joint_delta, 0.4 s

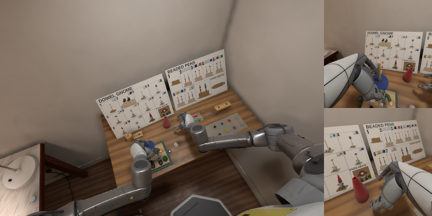R joints 17 39 -59 95 -22 -60 145, 617 -228 79, 51 40 -77, 62 -79 0, 42, tips 12 11 134, 16 91 135, 7 47 81, -11 44 72. L joints 59 42 -102 119 -2 -69 150, 549 5 194, 16 -51 -84, -95 -31 1, 34, tips 13 -16 134, 17 -83 135, 7 -49 67, -11 -46 60. Torso joints 893. Camera 239 44 983, 48 -24 -84, -56 -82 -9

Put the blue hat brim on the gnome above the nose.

R500500500500500500500501t500500500i500500500m500500500r500500500 L438478518434455534487485t500488499i501512498m500500500r500500500
